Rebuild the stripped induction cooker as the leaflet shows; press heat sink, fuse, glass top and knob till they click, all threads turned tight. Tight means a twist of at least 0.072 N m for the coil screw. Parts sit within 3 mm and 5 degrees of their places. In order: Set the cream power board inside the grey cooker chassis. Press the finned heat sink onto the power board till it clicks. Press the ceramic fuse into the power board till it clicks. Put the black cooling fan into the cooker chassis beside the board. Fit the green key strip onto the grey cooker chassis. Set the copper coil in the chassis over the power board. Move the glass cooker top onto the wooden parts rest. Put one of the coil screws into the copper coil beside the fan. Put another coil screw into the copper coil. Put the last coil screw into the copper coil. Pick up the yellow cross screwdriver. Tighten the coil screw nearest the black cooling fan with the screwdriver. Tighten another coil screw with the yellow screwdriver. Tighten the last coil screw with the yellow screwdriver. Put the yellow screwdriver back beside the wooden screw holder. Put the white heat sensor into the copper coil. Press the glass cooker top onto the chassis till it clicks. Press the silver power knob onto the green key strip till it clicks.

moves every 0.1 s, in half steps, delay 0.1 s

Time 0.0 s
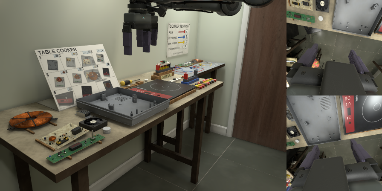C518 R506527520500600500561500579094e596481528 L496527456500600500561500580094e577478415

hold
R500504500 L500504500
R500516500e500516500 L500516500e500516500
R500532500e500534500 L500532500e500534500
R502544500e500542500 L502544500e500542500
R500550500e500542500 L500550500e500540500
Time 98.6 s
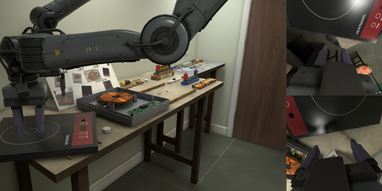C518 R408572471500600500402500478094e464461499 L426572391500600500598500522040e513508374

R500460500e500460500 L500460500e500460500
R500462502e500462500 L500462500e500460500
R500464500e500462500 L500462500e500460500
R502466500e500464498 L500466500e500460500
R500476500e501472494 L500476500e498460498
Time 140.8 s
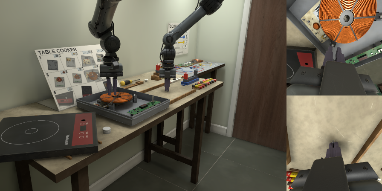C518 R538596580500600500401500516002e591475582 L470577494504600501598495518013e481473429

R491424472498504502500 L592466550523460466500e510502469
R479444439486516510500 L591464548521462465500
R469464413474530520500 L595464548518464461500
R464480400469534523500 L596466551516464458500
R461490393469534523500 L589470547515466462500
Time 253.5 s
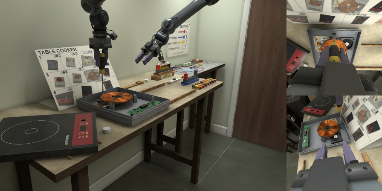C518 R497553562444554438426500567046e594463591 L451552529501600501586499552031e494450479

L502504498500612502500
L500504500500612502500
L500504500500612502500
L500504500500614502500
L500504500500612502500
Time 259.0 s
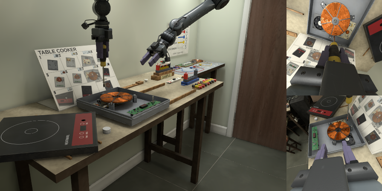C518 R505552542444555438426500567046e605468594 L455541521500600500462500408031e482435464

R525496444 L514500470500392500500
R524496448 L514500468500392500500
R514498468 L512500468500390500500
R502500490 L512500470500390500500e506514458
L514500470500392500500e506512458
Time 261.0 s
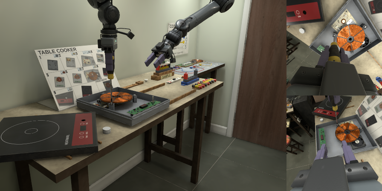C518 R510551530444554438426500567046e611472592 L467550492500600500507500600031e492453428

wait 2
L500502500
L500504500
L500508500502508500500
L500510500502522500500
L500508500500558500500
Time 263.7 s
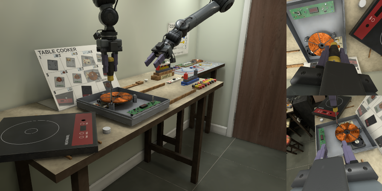C518 R510551530443554438426500567046e611472592 L467551491501600499411500455031e481434437

L500504500500608500500
L500504500500566500500
hold
L502504500500504502500
hold
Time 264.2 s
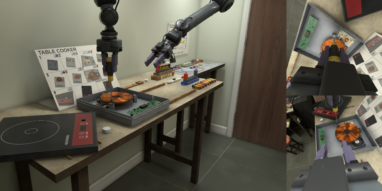C518 R510551529444554438426500567046e611472592 L467552491500600500404500526031e479431439

L500504500
L500502500
L500498500500496500500
L500492500500484500500
L500492500500444500500e501500492
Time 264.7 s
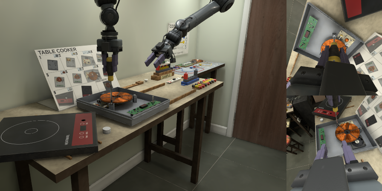C518 R510551530444554438426500567046e611472592 L467551491500600499403500524031e479431439

L500496500500404500500e504510491
L500500500500390500500
L500500498500386500500
L500500500500386500500
L500500502500386500500
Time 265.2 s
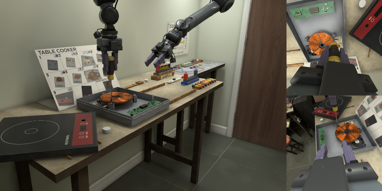C518 R510551530444554438426500567046e611472593 L467550491500600500430500428031e481435435

R500500500 L500500500500386500500
L498500498498386500500
L500500500498384500500e507514495
L502500502500386500500
L500500502500386500500
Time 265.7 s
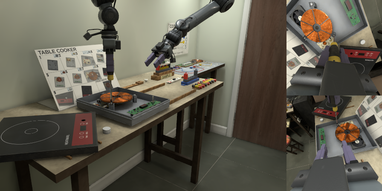C518 R510551530444554438426500567046e611472593 L467550491501600500523500403031e483439433

L500500498500386500500
L500500500500386500500
L500500500500384500500
L500500502500384500500e509514496
L500500502500386500500
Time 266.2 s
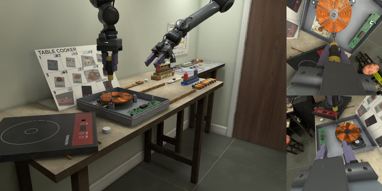C518 R510551530444554438426500567046e611472592 L467551491500600501599500488031e487445430

L500498502500386500500
L500500498500384498500
L500500500500386498500
L500500500500386500500
L500500500500386500500e511514498
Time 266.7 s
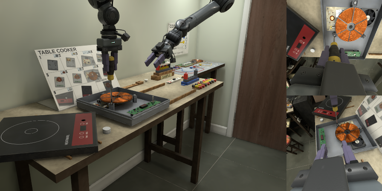C518 R510551530444554438426500567046e611472592 L467550492500600501555499584031e491451428

L500500500500394500500
L498498502500434500500
L500500500500476500500
L500500500500496500500
hold
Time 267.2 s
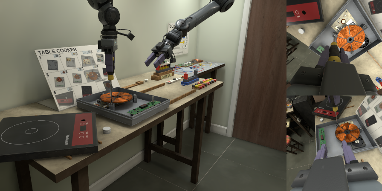C518 R510551529444554438426500567046e611471592 L467551491500600501506499600031e492453428

hold
L500506500500508500500
L500510500500522500500
L500508500500558500500
L500504500500596500500
L502504500500612500500
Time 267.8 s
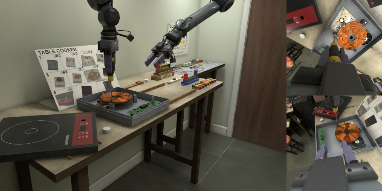C518 R510551529443554438426500567046e611471592 L467552492500600501538499592031e491451429

L502504500500614500500
L502504498500614500500e485478505
L502504498500616500500
L502504498500616500500
L502504498500614500500
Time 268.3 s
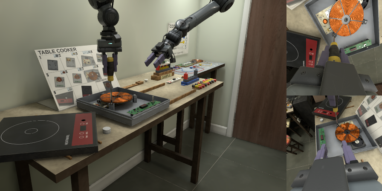C518 R510551529443554438426500567046e611472592 L467552492501600501600499508031e487446431

L500504498500616500500
L500504498500616500500
L502504498500616502500e486478510
L502504498502616502500
L500504498500616502500
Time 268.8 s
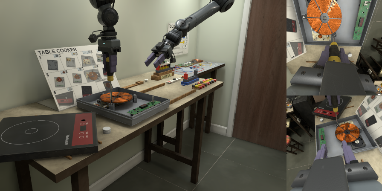C518 R510551529443554438426500567046e611472592 L467552492501600500552499415031e484441433

L500504500500614502500
L500504500500614500500
L500504498502616500500
L500504498502616502500e490478512
L500504500502614502500
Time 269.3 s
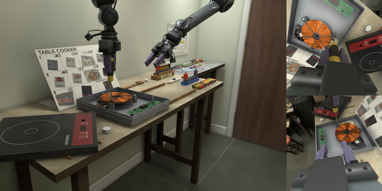C518 R510551530443554438426500567046e611472592 L467552491501600500447500415031e481436436

L500504500500616502500
L500504500500616502500
L500504500500614502500
L500504500502606500500
L500504500502566500500
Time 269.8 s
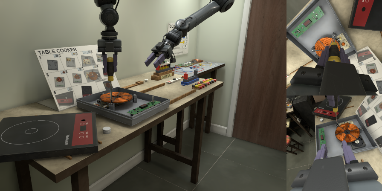C518 R510551529443554438426500567046e611472592 L467552491500600499400500498031e480431439

L500504500500524502500
hold
hold
L500498500500496500500e497492504
L500492500500484500500
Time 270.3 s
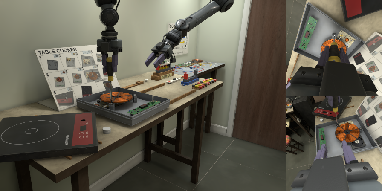C518 R510551529444554438426500567046e611472592 L467552491500600499404500527031e479429441

L500492500500444500500
L500498500500404500500
L500500498500390500500
L500500500500386500500
L500500500498384500500
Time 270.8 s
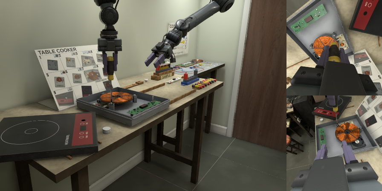C518 R510551530444554438426500567046e611472592 L467551491500600500406500465031e480432438

L502500500498386500500
L500500500500386502500
L500500500500386500500e508514489
L500500500500386500500
L500500500500386500500
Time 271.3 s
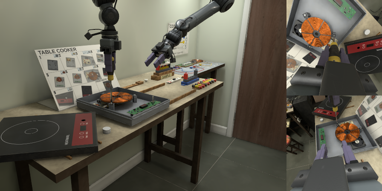C518 R510551529444554438426500567046e611472592 L467551491501600500490500401031e483438434

L500500498500386500500
L500498500500384500500
L500498502500384500500
L500500502500386498500e507514495
L500500500500386498500
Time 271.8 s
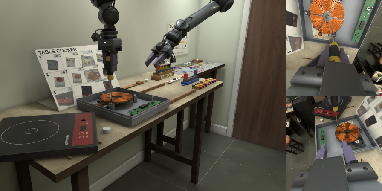C518 R510551530444554438426500567046e611472592 L467550491501600501590500456031e486444431

L500500500498386500500
L500500500498386500500
L500500502500384500500
L498500500500384500500
L500500500500386500500e509512496
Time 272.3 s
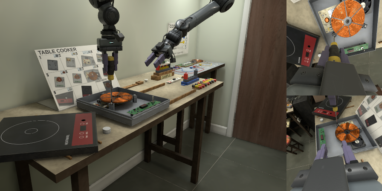C518 R510551530444554438426500567046e611472592 L467551492500600501585499552031e489448429

L500500500500386500500
L500500500500392500500
L500500500500434500500
L500500502500478500500
hold
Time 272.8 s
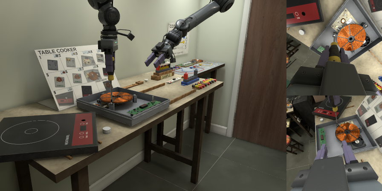C518 R510551530444554438426500567046e611472592 L467551491500600501508499600031e492452428

hold
L500506498500508500500
L500510500500522500500
L500508500500560500500
L502506500500596500500
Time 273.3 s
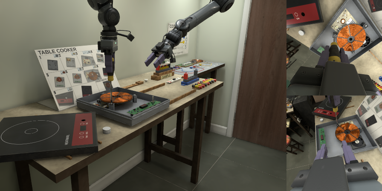C518 R510551529443554438426500567046e611472592 L467552492500600501520499598031e491452429

L502504498500612500500
L502504498500614500500e484478507
L502504498500614500500
L502504498500616500500
L502504498500616502500
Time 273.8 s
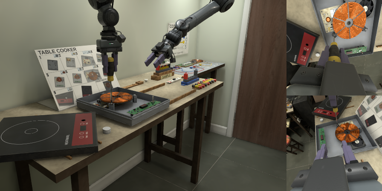C518 R510551530443554438426500567046e611472592 L467552492501600501595499530031e488446430

L502504498500616502500
L500504498500616500500
L500504498500616500500e487480514
L500504500500614502500
L500504500500614502500
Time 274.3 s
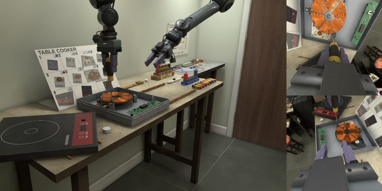C518 R510551530443554438426500567046e611471592 L467552492502600500570499428031e484441433

L500504498502616502500
L500504498502616502500
L500504500500616502500e489482514
L500504500500616502500
L500504500502614502500
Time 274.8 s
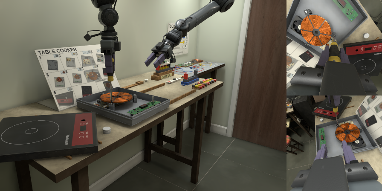C518 R510551529443554438426500567046e611472592 L467552491501600499478500403031e482437435

L500504500502614502500e489478516
L500504500500616502500
L500504500500616502500
L500504500502616500500
L500504500502606500500
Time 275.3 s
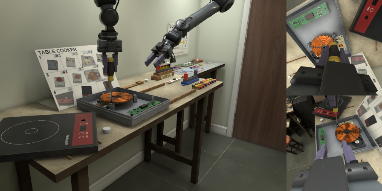C518 R510551530443554438426500567046e611472592 L467552491500600499403500476031e480431439

L500504500500566502500
L502504500500524502500
L500504500
hold
hold
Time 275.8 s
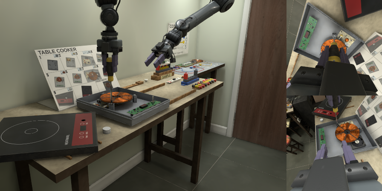C518 R510551529444554438426500567046e611472592 L467552491500600499404500527031e479429441

L500498500502496500500
L500492500502484500500
L500492500500444500500
L500498500500406500500e504510491
L502500500500390500500
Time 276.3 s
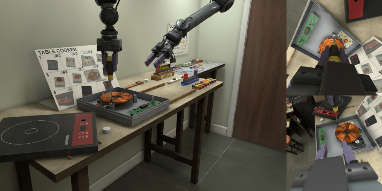C518 R510551530444554438426500567046e611472592 L467551491500600500400500497031e479430439

L500498500498386500500
L500500500498386500500
L500500500500386500500
L500500500500384500500
L500500500500384500500
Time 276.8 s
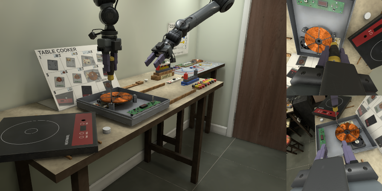C518 R510551530444554438426500567046e611472592 L467551492501600500448500415031e481435436

L500500500500386500500
L500500498498386500500e507514493
L500500500500386500500
L500500502500386500500
L500500500500384500500
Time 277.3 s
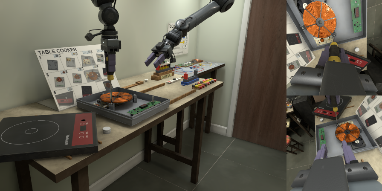C518 R510551530444554438426500567046e611472592 L467551492501600500553500415031e484440433

L500500502500384500500
L500500500500386500500
L500500500500386500500e509514496
L500500500500386498500
L498500502500386498500
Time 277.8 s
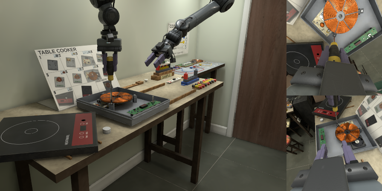C518 R510551530444554438426500567046e611471592 L467551491500600501598500521031e488446430

L500500500500384500500
L500498500500384500500
L500500500500386500500e509514498
L500500500498394500500
L500498502500434500500
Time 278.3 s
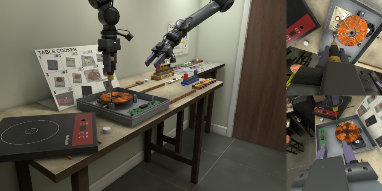C518 R510551529444554438426500567046e611472592 L467551491500600501525499597031e491451429

hold
hold
L500500500500500500500
hold
hold
L500506500500508500500
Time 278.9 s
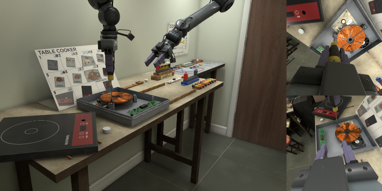C518 R510551530444554438426500567046e611472592 L467551491500600501506499600031e491451428

L500512500500522500500
L500508500500558500500
L502506500500596500500
L502504500500612500500
L502506498500614500500
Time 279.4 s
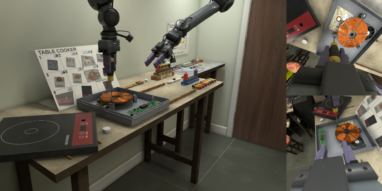C518 R510551529443554438426500567046e611472592 L467552492500600501558499582031e489449430

L502504498500614500500e484478507
L502504498500614500500
L500504498500614500500
L500504498500614500500
L502504498500616502500
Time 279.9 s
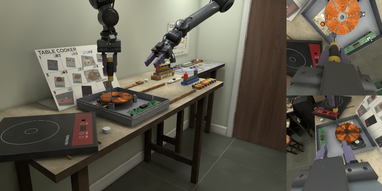C518 R510551529443554438426500567046e611472592 L467552492501600501600499497031e486445431

L502504498500616502500
L500504498500614500500e487478514
L500504498500614500500
L500504500500616502500
L500504500502616502500
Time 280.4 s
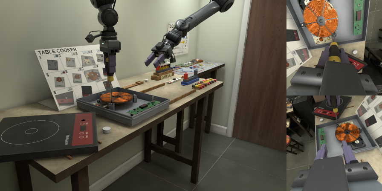C518 R510551530443554438426500567046e611472592 L467552492502600500542499409031e483439434

L500504498502614502500
L500504500502614502500e489480514
L500504500500614502500
L500504500500614502500
L500504500502616502500
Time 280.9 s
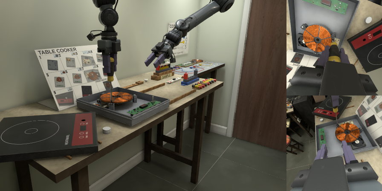C518 R510551529443554438426500567046e611472592 L467552491501600499430500429030e480433438

L500504500502614500500
L500504502500614500500e492480523
L500504502500606502500
L500504500502566502500
L500504500502524500500
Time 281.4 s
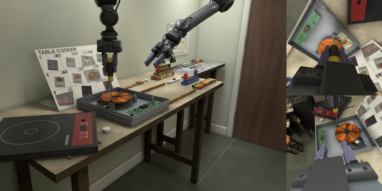C518 R510551530443554438426500567046e611471592 L467552491500600499403500522030e478428442

hold
hold
L502498500500494502500
L500492500500484502500
L500492500500446500500
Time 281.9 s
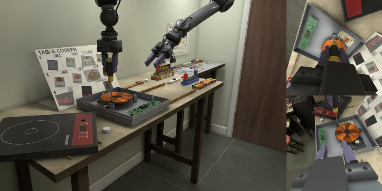C518 R510551530444554438426500567046e611472592 L467552491499600499403500524030e478428442

L500496500500406500500
L500500500500388500500e507518485
L500500500500386500500
L500500500500386500500
L500500498500386500500
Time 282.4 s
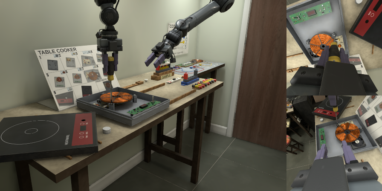C518 R510551529444554438426500567046e611472592 L467551492500600499416500445031e480432438

L500500500500384500500e508518487
L500500502500384500500
L500500502500386500500
L500500500500386500500
L500500500498386500500e508514491
